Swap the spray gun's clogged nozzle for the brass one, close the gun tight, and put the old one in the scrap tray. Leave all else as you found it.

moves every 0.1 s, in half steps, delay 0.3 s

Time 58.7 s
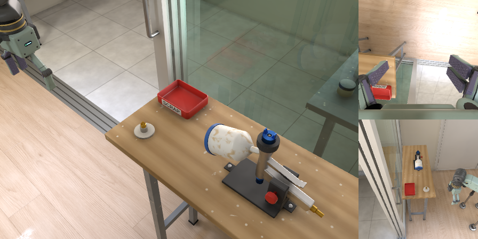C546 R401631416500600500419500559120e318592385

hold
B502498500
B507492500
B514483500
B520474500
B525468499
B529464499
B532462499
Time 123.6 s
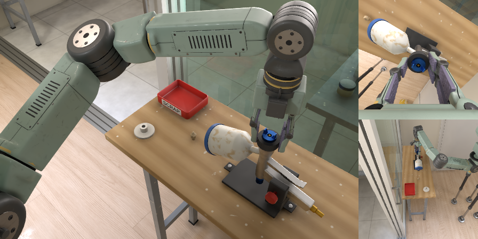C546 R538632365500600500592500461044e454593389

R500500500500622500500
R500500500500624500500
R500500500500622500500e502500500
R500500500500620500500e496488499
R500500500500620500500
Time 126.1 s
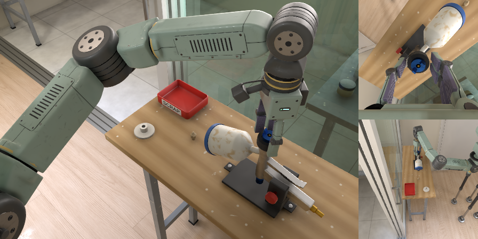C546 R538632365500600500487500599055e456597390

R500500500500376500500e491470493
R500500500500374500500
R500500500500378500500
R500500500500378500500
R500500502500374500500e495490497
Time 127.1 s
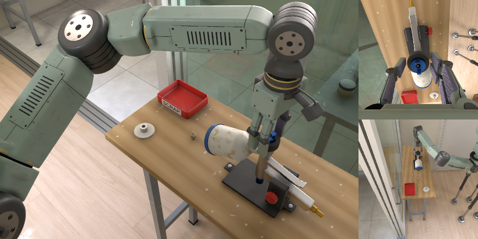C546 R538632364500600500430500429055e452587387

R500500500502376500500
R500502498500374500500e503508504
R500500500500374500500e500506502
R500500500500376500500
R500500502500378500500e500496498
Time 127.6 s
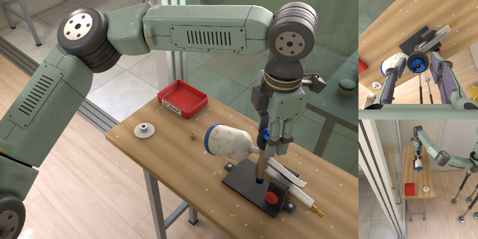C546 R538632364500600500533500406055e452586387

R500498500500376500500e500498500
R500500500500376500500e503508504
R500500500500374500500e500502500
R500500500500378500500
R500500500500376500500
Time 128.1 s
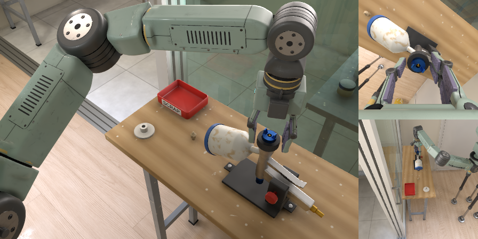C546 R538632364500600500599500489055e452586387

R500498500500382500460
R500500500500424500460
R500500500500464500460
R500500500500492500460
R500500500500500500460
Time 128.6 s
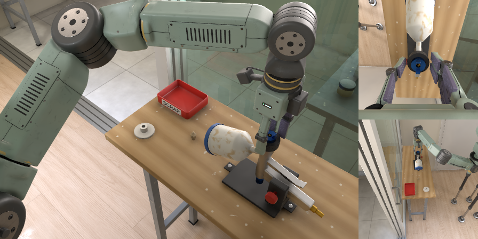C546 R538632364500600500558500581053e451582385

R500500500500500500490
R500500500500500500490
R500500500500500500490
hold
hold
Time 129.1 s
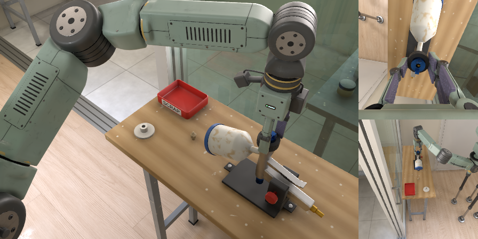C546 R538632364500600500552500586044e451581385

hold
R500500500500550500500
R500500500500600500500
R500500500500622500500
R500502500500624500500
R500500500500624500500
R500500500500626500500e510534513
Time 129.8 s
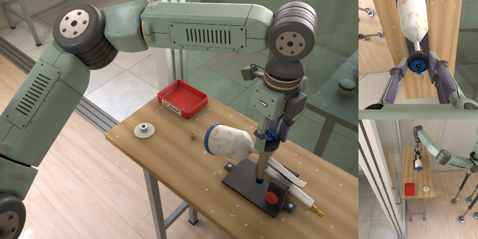C546 R538632364500600500584500554044e451583386

R500500500500626500500
R500502500500624500500
R500500500500624500500
R500500500500626500500
R500500500500624500500
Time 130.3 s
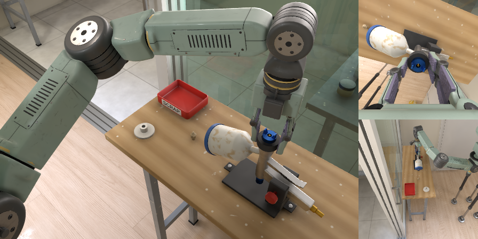C546 R538632364500600500585500448044e454591389

R500502500500626500500
R500500500500624500500e500502500
R500500500500626500500
R500500500500626500500
R500500500500626500500e500500500
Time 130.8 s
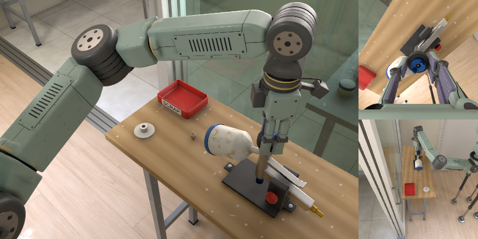C546 R538632364500600500491500400044e455597390

R500500500500626500500e496490499
R500500500500624500500
R500500500500626500500e500500500
R500500500500626500500e498492498
R500500500500626500500
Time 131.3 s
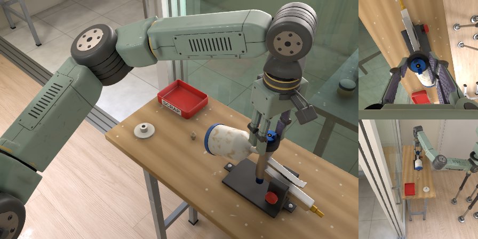C546 R538633365500600500406500465044e455596390

R500500500500624500500
R500500500500624500500e498492498
R500500500500624500500
R500500500500622500500
R500500500500616500511
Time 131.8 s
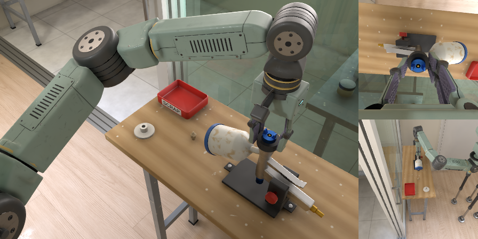C546 R538633365500600500429500570044e456597390

R500500500500578500500
hold
hold
R500500500500492500500
R500500500500450500500
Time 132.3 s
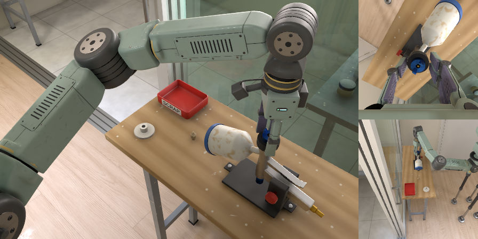C546 R538633365500600500509500600054e456598390

R500500500500404500500
R500500500500380500500
R500502500500374500500
R500500500500374500500
R500500500500376500500
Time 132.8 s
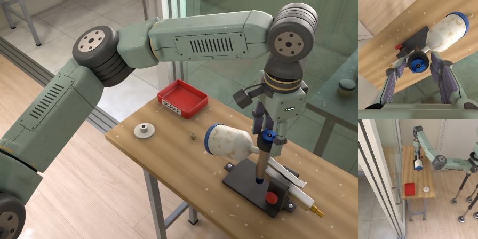C546 R538633364500600500466500594055e456597390

R500500500500376500500
R500500500500376500500e489468491
R500500500500374500500
R498498500500374500500
R500500500500376500500e496492499
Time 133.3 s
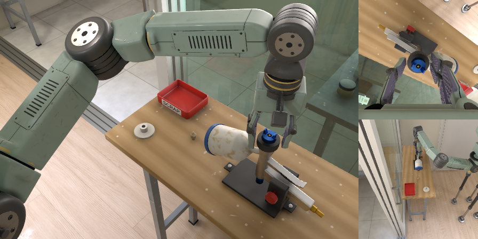C546 R538633364500600500401500511055e454592389

R500500500500376500500e498498500
R500500500500376500500e500502502
R500500500502376500500e500500500
R500500500500378500500e500498500
R500500500500376500500e500506502
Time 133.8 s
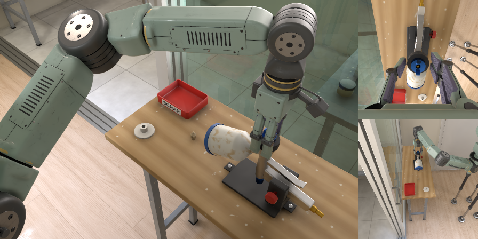C546 R538633364500600500448500415055e452587387

R500498502500376500500
R500500500500374500500e500500500
R500500500500376500500e500504502
R500502500500376500500e500502500
R500500500500376500500e502502500
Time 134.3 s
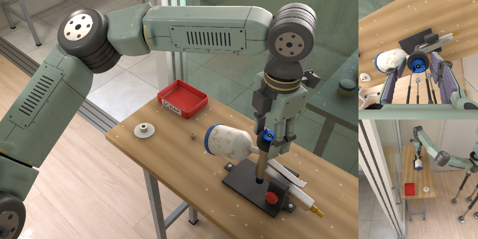C546 R539633365500600500553500415055e452587387

R500498500500376500500
R500500500500376500500e500500500
R500500500500374500500e500500500
R500500500500376500500
R500500500500384500460
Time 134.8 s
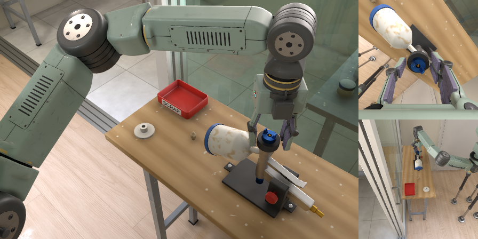C546 R538633365500600500599500511055e452586387

R500500500500426500460
R500500500500466500460
R500500500500492500460
R500500500500498500490
R500500500500500500490
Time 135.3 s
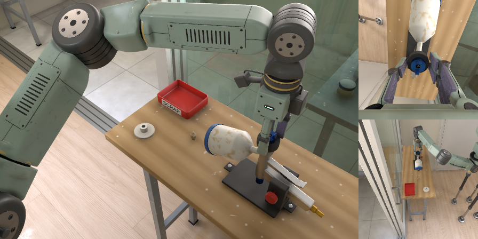C546 R538633364500600500553500585046e451583386

R500500500500500500490
hold
hold
R500500500500550500500
R500500500500600500500
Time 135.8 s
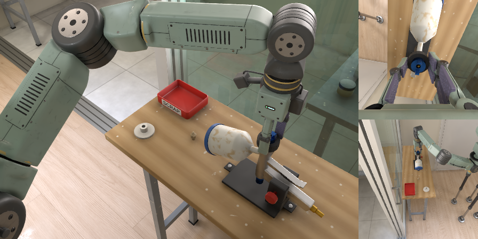C546 R538633364500600500552500586044e451583385

R500500500500624500500
R500500500500626500500
R500500500500626500500e514532510
R500500500500626500500
R500500500500624500500
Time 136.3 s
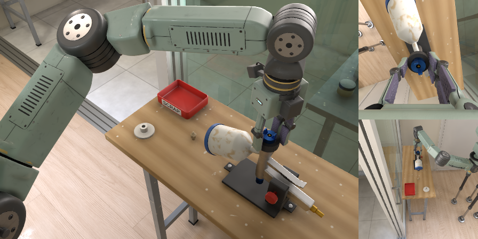C546 R538633364500600500594500534044e452586387

R500500500500624500500
R500500500500626500500
R500500500500626502500
R500500500500626502500
R500500500500626500500e502500500
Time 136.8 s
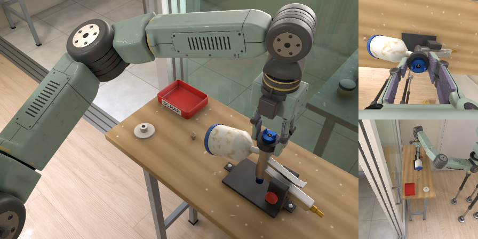C546 R538633364500600500572500431044e454593389

R500500500500628500500
R500500500500624500500
R500500500500624500500e498500500
R500500500500624500500e496490499
R500500500500626500500
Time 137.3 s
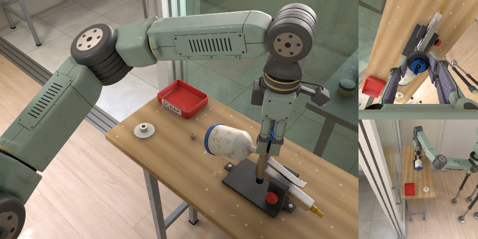C546 R538633365500600500468500405044e455596390

R500500500500624500500e500508502
R500500500500624500500e498494498
R500500500500626500500
R500500500500624500500
R500500500500626500500e498496500
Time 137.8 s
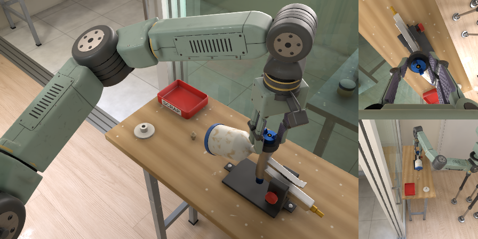C546 R538633364500600500401500488044e455597390

R500500500500626500500
R500500500500624500500
R500500500500626500500
R500500500500616500511
R500500500500576500500
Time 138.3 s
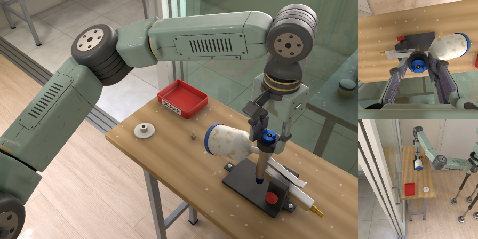C546 R538633364500600500445500584044e455596390

R500500500500530500500
hold
R500500500500492500500
R500500500500450500500
R500500500500406500500
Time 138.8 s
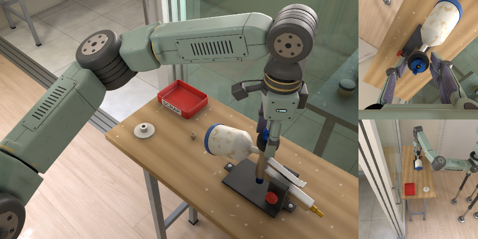C546 R538633364500600500510500600055e457600390

R500500500500382500500
R500500500500376500500
R500500502500374500500
R500500500500374498500e487472496
R500500500500376500500
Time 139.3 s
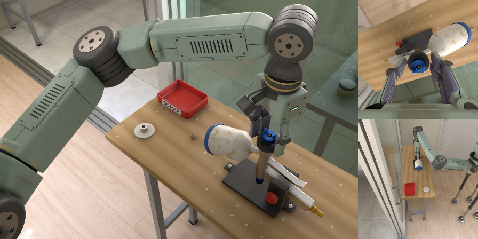C546 R538633364500600500446500584055e456597390

R500500500500376500500
R500500500500376500500
R498500500500378500500
R500498500500378500500
R500498500500376500500e498492498
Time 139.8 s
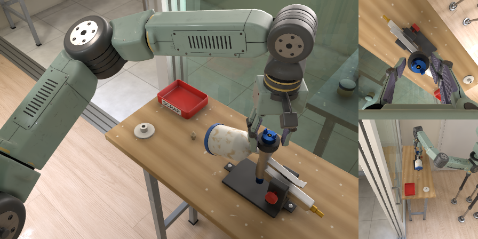C546 R539633364500600500401500487055e454591388

R500500500500374500500
R500502500500386500460
R500500500500422500460e498496498
R500498500500474500460e501520508
R500502502500542500460
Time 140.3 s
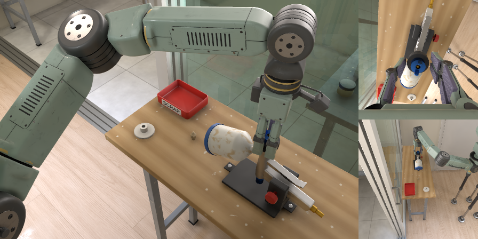C546 R538633364500600500466500406055e452587387

R500502498500594500490
R500502500500620500490
R500502500500628500490
R500502500500628500500
R500502500500626500500
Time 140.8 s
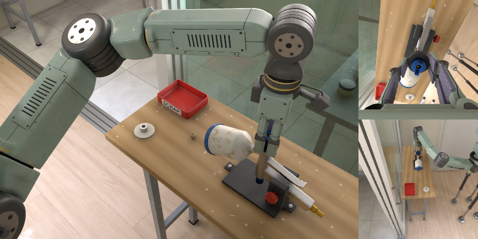C546 R538633365500600500449500414044e453590388

R500502500500626500500
R500502500500624500500
R500502500500626500500e504510501
R500502500500626500500
R500502500500626500500e500500500
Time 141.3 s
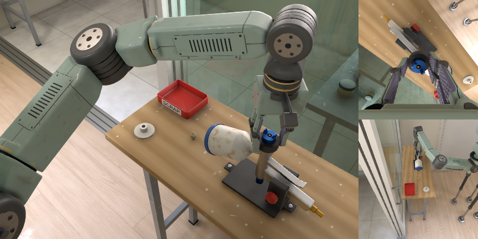C546 R539633364500600500401500510044e455596390

R500502500500626500500e498490498
R502500502500628500500
R500500502500620500500
R502500502500578500500
R498500500500536500500
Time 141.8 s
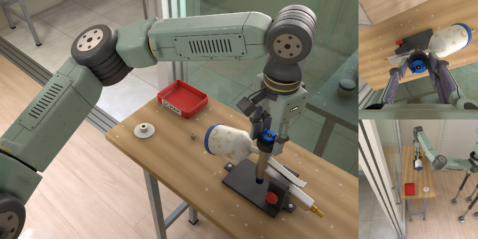C546 R538633364500600500465500594044e455597390

hold
hold
R502500502500502500518
hold
hold
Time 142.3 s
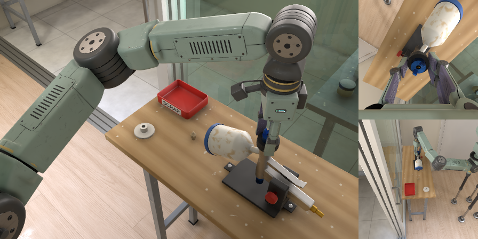C546 R538633364500600500509500600044e456598390

hold
hold
hold
R500498500
R500488500
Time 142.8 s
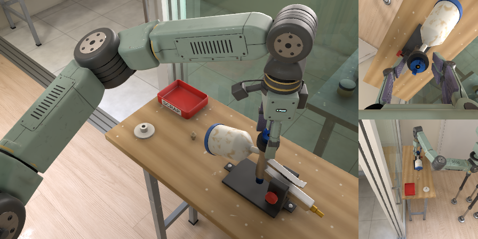C546 R539633365500600500510500599062e456598390

R500472498
R500452498
R496438503500498500474
R475444524500486500500
R452460547500476500500
R433480568500476500500
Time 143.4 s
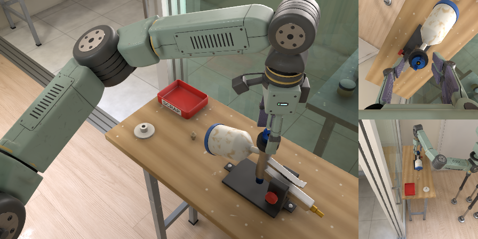C546 R538628364500600500510500599062e456596389

R424496577500480500500
R422510580500482500500e412504538
R421518582500482502500
R424530575500480502500
R427546573500476502500
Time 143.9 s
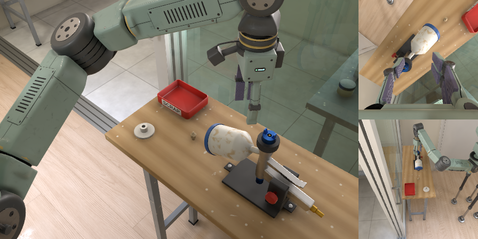C546 R526619377501600500494500600058e444592394

R440566561500474500500e420512519
R449582552500474500500e423508513
R459594540500476502500e443528514
R470602528500478502500e460546516
R482606519500480500500e472548514
